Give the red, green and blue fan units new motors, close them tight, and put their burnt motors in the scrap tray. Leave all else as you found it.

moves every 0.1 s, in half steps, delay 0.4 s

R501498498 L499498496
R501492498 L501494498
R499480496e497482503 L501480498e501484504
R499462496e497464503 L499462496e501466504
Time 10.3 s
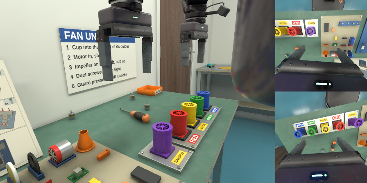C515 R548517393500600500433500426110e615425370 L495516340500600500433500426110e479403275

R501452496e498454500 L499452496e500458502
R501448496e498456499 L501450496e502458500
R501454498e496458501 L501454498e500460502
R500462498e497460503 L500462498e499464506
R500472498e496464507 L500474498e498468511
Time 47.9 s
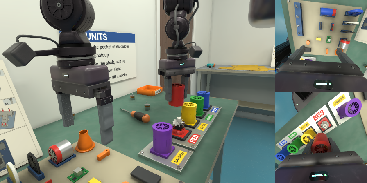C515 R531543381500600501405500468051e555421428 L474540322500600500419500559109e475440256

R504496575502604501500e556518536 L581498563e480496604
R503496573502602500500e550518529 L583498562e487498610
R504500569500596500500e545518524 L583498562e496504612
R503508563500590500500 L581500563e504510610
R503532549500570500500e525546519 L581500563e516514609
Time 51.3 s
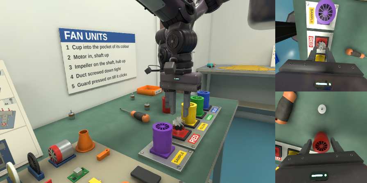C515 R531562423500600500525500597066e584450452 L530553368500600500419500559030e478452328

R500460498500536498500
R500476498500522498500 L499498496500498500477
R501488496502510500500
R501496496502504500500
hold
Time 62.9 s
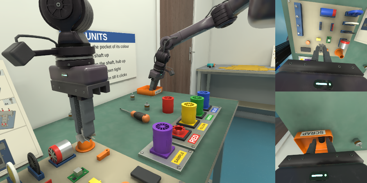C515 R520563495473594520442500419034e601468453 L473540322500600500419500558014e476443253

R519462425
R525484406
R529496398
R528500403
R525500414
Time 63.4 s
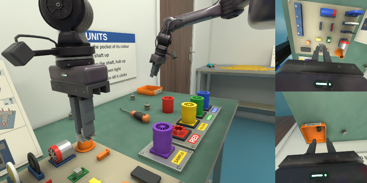C515 R522541488472594520442500419034e610458455 L473540322500600500419500558014e476444253

R516500439
R510500463
R506500482
hold
hold
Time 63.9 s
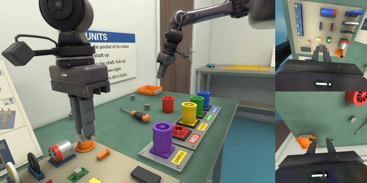C515 R529540463472594520442500419034e620458454 L473540322500600500419500558014e476444253

hold
B503502504
B512508517
R498498499 B524516534
B532522546
B534524549
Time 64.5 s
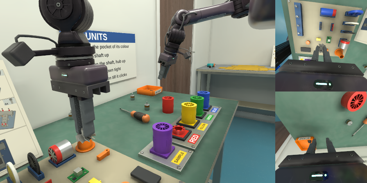C515 R529540460472594520442500419034e621458454 L473540322500600500419500558014e476444253

B531521543
B522514530
B508506513
hold
hold
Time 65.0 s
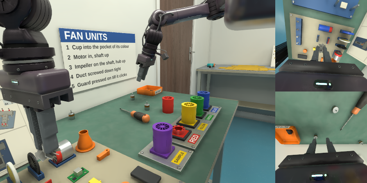C515 R496540451470594516453500412034e588458457 L458541307500600500412500547014e471444240

R502500501
hold
hold
hold
hold
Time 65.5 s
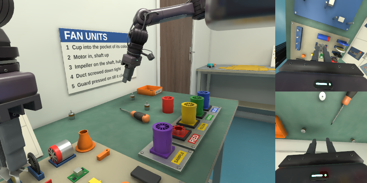C515 R485539446469594515457500410034e576458457 L455540300499600500409499542014e470444233

hold
hold
R488500493500500500509
R471500480
R446498466
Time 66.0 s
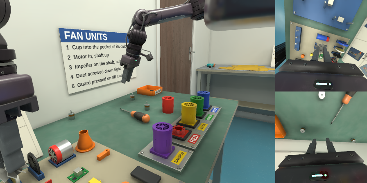C515 R483540446469594515457500409034e575458457 L453541300500600500409500542014e469444233

R429498453
R419498445
R414498442
R414498442e401508464
R415498444e403502457
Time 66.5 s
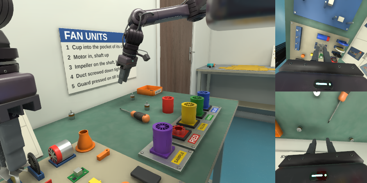C515 R477540442469594514457500409034e567460456 L454540300500600500409500542014e469444233

R413496445
R415498444
R415498444
R417502446
R429514453
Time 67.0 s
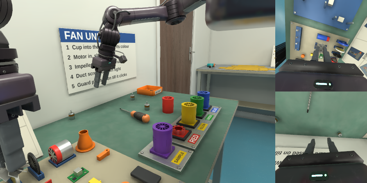C515 R453540427469594515457500410043e541463448 L453540300500600500409500542014e469444233

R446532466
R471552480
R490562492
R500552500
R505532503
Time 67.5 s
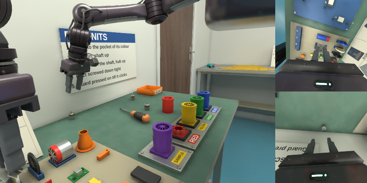C515 R430542412470594515457500410043e519464429 L453540300500600500409500542014e469444233

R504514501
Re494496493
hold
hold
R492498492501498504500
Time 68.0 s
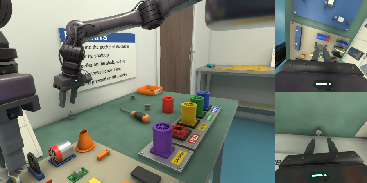C515 R425555409469594515457500410043e515470422 L453540300500600500409500542014e469444233

R479498480504494507500
R464496463505492511500
R456496455505492513500
R464496461505494511500
R478496477504496507500
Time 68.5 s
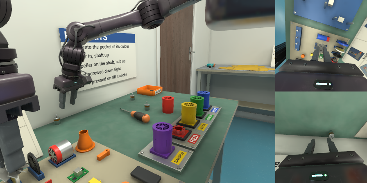C515 R424556408468594515458500409043e515469421 L453540300500600500409500542014e470444233

R492496492501498506500
hold
hold
hold
R494502493500500502494
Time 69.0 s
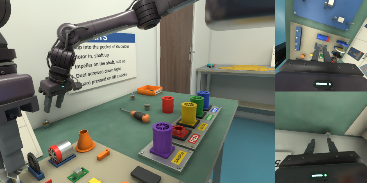C515 R414555398459590517464501407043e511470413 L453540299500600500409500542014e469444233

R486504485501502506500
R481504480504504507500
R477506483504506507500
R485516487501504506500
R494528493501502504500
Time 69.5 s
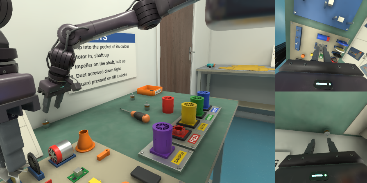C515 R413556398457589517464500407043e510471412 L454540300500600500409500542014e469444233

R501532498
R504528501
R505522503
R504516499
R504506499
